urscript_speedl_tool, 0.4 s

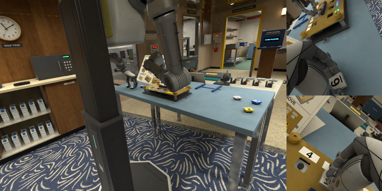R 151 277 1047, 0 100 1, 74 0 67, 0, tips 17 43 132, 25 56 134, 7 56 132, -11 43 69. L -132 325 1211, 0 100 0, -91 0 42, 27, tips 15 -30 134, 26 -72 135, 7 -73 135, -11 -46 60. Base. Camera 1196, -3 33 94, 100 9 0

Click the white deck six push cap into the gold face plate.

speedl(in_tool([0.001, 0.000, -0.009, 0.01, 0.00, 0.00]), a=5) # right
rq_move(248) # right
set_thumb([-0.003, -0.039, 0.014]) # right
set_index([0.003, 0.018, 0.006]) # right
set_middle([0.000, 0.015, 0.009]) # right
set_ring([0.000, 0.000, 0.002]) # right
speedl(in_tool([0.003, -0.024, -0.102, -0.01, 0.01, 0.02]), a=5) # left
rq_move(225) # left
set_thumb([0.000, 0.000, 0.000]) # left
set_index([0.000, 0.000, 0.000]) # left
set_middle([0.000, 0.000, 0.000]) # left
set_ring([0.000, 0.000, 0.000]) # left
set_base([0.000, 0.000, 0.000])
